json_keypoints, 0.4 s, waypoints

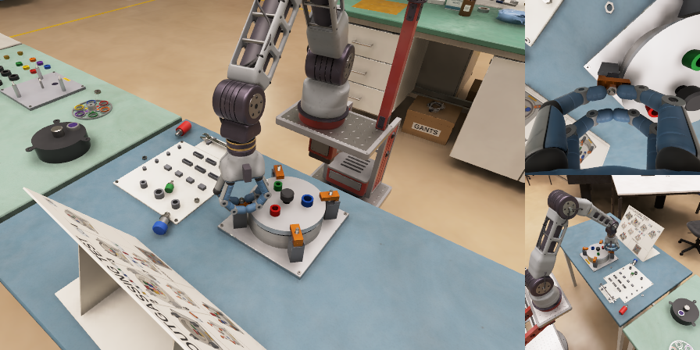R 836 108 87, 8 10 -99, -80 60 -1, 12, tips 18 -14 131, 18 13 131, -18 7 131, -18 -6 131. Base. Camera 1277 474 665, -62 -45 -64, -60 80 2
{"arm": {"points": [826.9, 96.6, 205.9, 849.2, 98.8, 87.0, 823.7, 117.9, 86.8], "thumb": [18.2, -14.4, 130.6], "index": [18.4, 13.4, 131.0], "middle": [-18.4, 6.9, 131.1], "ring": [-18.4, -6.2, 130.8]}, "base": [0.0, 0.0, 0.000]}

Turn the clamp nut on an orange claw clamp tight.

{"arm": {"points": [827.0, 96.9, 204.9, 841.9, 106.8, 85.8, 823.7, 115.0, 85.9], "thumb": [18.1, -4.3, 126.3], "index": [18.4, -0.6, 123.0], "middle": [-18.4, -4.1, 123.1], "ring": [-18.4, 3.8, 122.8]}, "base": [0.0, 0.2, 0.000]}
